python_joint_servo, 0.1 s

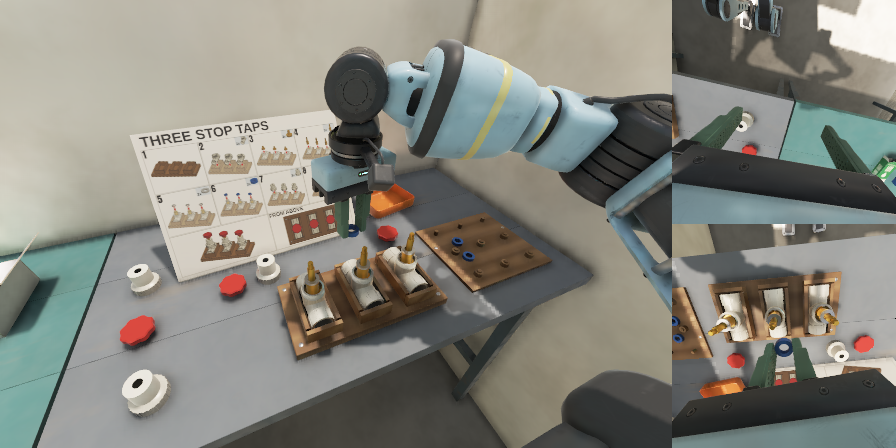R joints 134 38 -86 98 100 -100 53, 523 -184 974, 0 -1 -100, -14 99 -1, 23. L joints 140 64 -81 134 -66 102 -106, 349 260 996, 0 0 -100, 0 100 0, 110. Torso joints 336. Base. Camera 217 -32 1248, 73 -29 -62, -38 -93 0
right.servo_j([2.330, 0.661, -1.504, 1.706, 1.754, -1.742, 0.929])
right.gripper.move(0.023)
left.servo_j([2.446, 1.115, -1.408, 2.344, -1.150, 1.786, -1.856])
left.gripper.move(0.110)
torso.move(0.336)
base.move(0.000, 0.000, 0.000)

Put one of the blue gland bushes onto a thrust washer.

right.servo_j([2.345, 0.535, -1.510, 1.666, 1.771, -1.726, 1.100])
right.gripper.move(0.000)
left.servo_j([2.451, 1.115, -1.405, 2.342, -1.145, 1.788, -1.855])
torso.move(0.334)
